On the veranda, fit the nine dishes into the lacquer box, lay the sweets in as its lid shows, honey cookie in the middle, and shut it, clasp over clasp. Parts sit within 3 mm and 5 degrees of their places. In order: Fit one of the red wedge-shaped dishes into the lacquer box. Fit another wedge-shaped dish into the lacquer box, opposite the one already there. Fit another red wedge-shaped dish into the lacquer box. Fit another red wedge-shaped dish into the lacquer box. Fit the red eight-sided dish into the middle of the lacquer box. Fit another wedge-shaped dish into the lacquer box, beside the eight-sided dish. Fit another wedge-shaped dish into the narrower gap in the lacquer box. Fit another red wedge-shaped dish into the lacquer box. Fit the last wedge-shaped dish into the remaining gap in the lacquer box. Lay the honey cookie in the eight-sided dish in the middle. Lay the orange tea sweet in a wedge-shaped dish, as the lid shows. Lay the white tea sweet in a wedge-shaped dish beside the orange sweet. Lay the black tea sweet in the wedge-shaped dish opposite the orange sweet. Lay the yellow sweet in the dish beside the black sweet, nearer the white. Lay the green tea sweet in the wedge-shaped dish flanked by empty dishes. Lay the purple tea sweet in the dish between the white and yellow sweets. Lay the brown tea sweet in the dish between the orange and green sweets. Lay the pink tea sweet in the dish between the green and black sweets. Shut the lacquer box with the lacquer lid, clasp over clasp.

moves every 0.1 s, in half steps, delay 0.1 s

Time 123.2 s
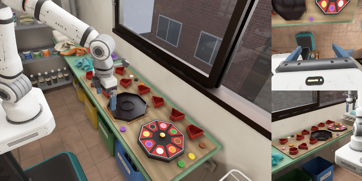C537 R475616385500600500557500418110e391524403

hold
B502500496
B506500485
B512500468
R502502500 B518499449
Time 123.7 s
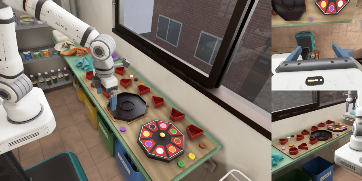C537 R476616384500600500556500417110e392524404

R502500498 B523499431
R500500498 B528498416
R500500498 B531497404
B532497395
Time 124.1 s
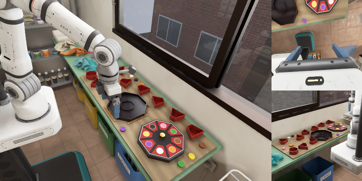C537 R481616373500600500545500411110e399524404

R500500498 B531496392
R498500498500502500500 B530494396
B527493408
R504502500500500500500 B522493425
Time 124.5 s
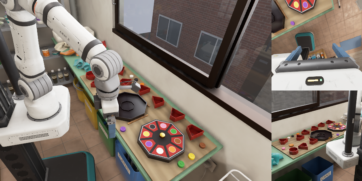C537 R482616352499600500522500403110e410524401

B517492443
R498498502 B512489469
hold
R498498504
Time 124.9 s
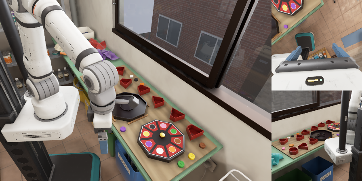C537 R480617341499600500509500400110e416524399

hold
R502500500
hold
hold
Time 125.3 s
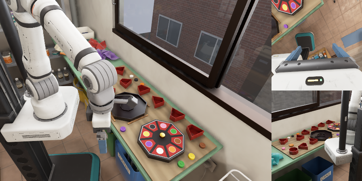C537 R480616341499600500509500400110e415524399

hold
hold
hold
hold
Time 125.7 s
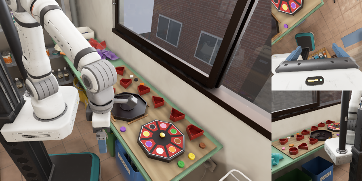C537 R479616341499600500509500400110e415524399

R507500505500504500460 B500500500
R522502514500508500460
R547510529500520500460
R575524547500532500460
R599544560500542500460
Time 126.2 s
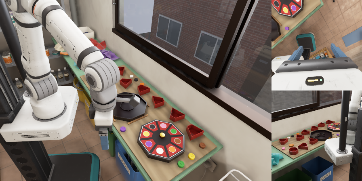C537 R483617344500600500502500400094e417524398

R603556566500546500460
R607564567502548498460
R609566567502548498460
R610566569502548498462
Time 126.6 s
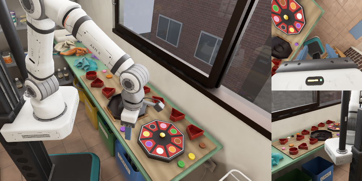C537 R507629358499600500467500406054e436530396

R608566569500548498500
R608568569500548498500
R609568567502548498500
R609566567502548500500
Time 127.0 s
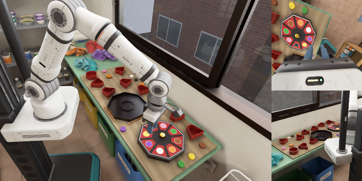C537 R527641370499600499441499420022e451538397

R609566567502548500500
R608568569500548498500
R607568567500548498500
R607566567500548498500
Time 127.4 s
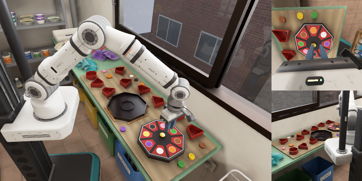C537 R550655383499600500417499444020e470553400

R609566567502548498500
R605564564502546498500
R594562559500542498500
R573550545500534498500
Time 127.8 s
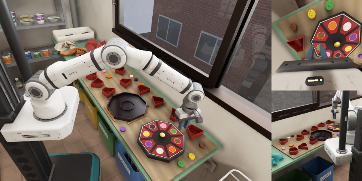C537 R574670398499600500402499479020e490581407

R549538531500522498500
R526520513502512498500
R510510503
hold
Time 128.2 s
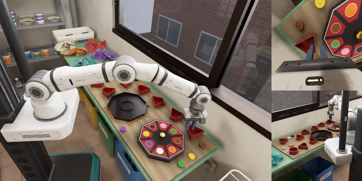C537 R583677404500600500400500492020e494593409

R500500498
R500500500
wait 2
R502506498498500500500
R504512498
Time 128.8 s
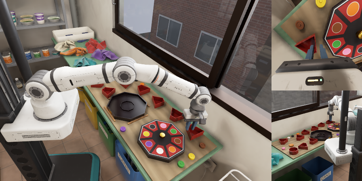C537 R584677404500600501400500493020e494593409

R506522497498498500500
R506526497
R502528500
R502522500500500500480
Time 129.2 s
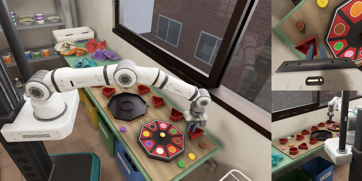C537 R585681403500600499400500492020e495597409

R500516500
R500510500
hold
hold
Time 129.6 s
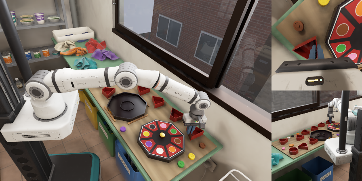C537 R585685403500600499400500492003e496600409

hold
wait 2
R496486502500498500500
R491468507500494500500
R472442523500480500500
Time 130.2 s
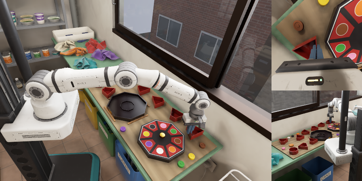C537 R584683404500600499400500491002e496599409

R448430542500464500500
R426432562500448500500
R413450573500438502500
R407474578500434502500
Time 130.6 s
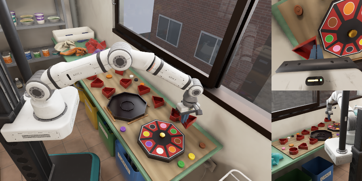C537 R573671413501600499407500463002e489579413

R405490578500432502500
R403498578500432502500
R405498578500434500500
R405498578500434500500
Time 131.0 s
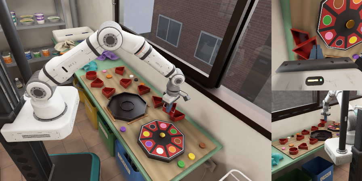C537 R554669430500600499435500424002e478561422

R405498578500434502500
R405500578500432502500
R407500578500434502500
R411504573500438500500
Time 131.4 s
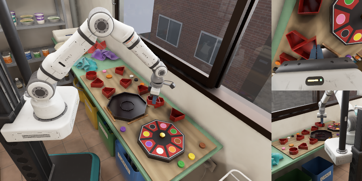C537 R535669446500600499478499403002e467551430

R418510567500444500500
R439514551500456502500
R459514534500470502500
R482510516
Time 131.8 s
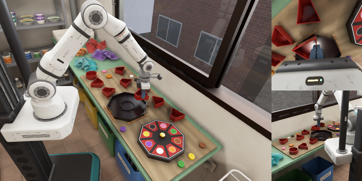C537 R520671460500600499516499401002e459546438

R492506505502496500500
hold
hold
R500500500500500500500
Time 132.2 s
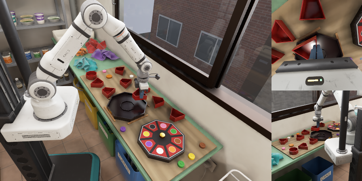C537 R519672460500600500518500402002e459546438

hold
hold
R500498500
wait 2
R500500500
R500504502
R500508502
R500512502
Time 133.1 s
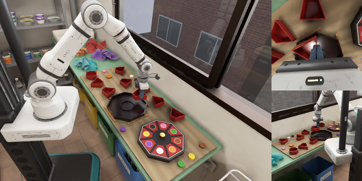C537 R519672460500600500518500402002e460546438

R498512500
R498512500
R498510500
R500512500
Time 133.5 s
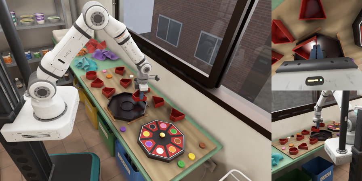C537 R519675461500600500518500402002e461547439

R500512498
R500512498
R498510500
R498510500
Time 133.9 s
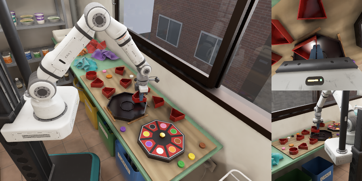C537 R519678460500600500518500402002e462548439

R500512500
R500512500
R500512500
R500510500
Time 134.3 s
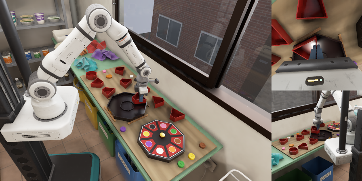C537 R519680461500600500518500402002e463550440

R500510500
R500510500
R500508500
R500504500
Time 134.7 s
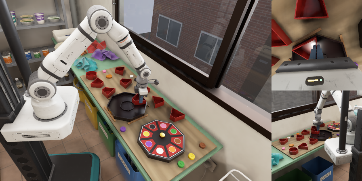C537 R519682461500600500518500402002e465551440

hold
hold
R500500500500500500511
hold
hold
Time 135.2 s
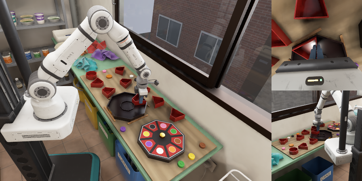C537 R519683461500600500518500402007e465551440

hold
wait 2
R500486500
R500470500
R500452500
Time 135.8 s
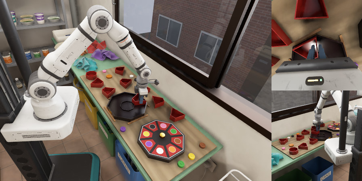C537 R519681461500600500518500402013e465551440

R504448500500498500507
R522460500500492500500
R546478499500486502500
R576494498500478502500
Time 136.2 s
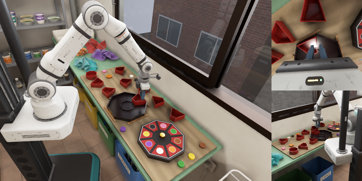C537 R521672460500600500521500402020e461547438

R598502498500472500500
R604510497498468500500
R596518498498470500500
R574522498500478500500
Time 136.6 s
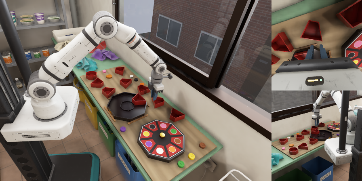C537 R541673460499600499540500409020e470556438

R548520499502486498500
R524512500500492498500
R508506499
hold
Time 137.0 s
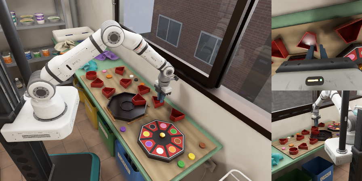C537 R550677459499600499549500413020e478565438

R500500500
hold
hold
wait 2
R500510500
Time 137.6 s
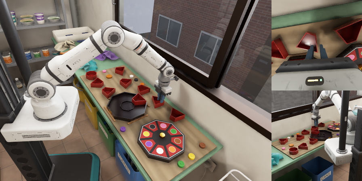C537 R550677459499600499549499413020e478565438

R500522500
R500532500502498500500
R500534500502498500480
R498528500
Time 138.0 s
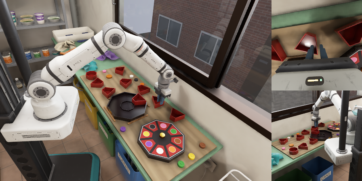C537 R550682459499600500550500413020e479567439

R500518502
hold
hold
hold
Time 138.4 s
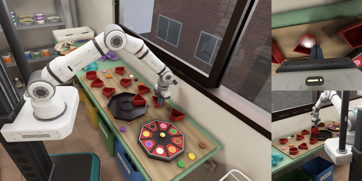C537 R550684460500600500550500413002e480569439

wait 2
R498490500
R494472499
R477444492500496500500
R454428485500490500500
R425430474500484500500
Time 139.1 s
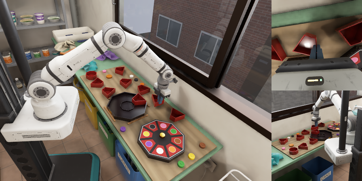C537 R548679459500600500550500414002e477565438

R404446466500482500500
R392468463498480500500
R387486461498478502500
R386496463500478502500
